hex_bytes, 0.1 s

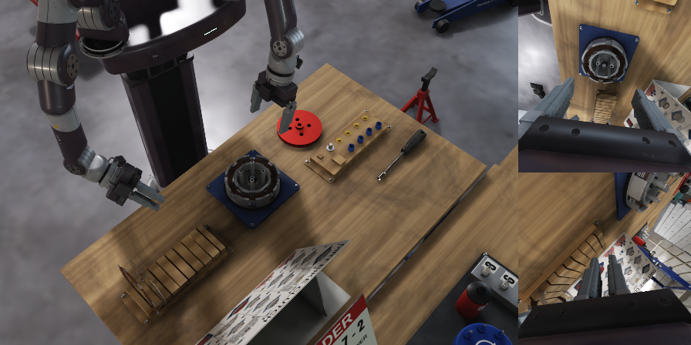R -294 1189 731, 80 55 -24, 58 -62 53, 15. L 3 1062 908, -19 96 -19, 71 0 -71, 94. Base. Camera 2173, -2 82 57, 100 2 0

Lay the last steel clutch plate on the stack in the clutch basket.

7276E77E08ED7CB6D4D6A800800800800800800013800800800
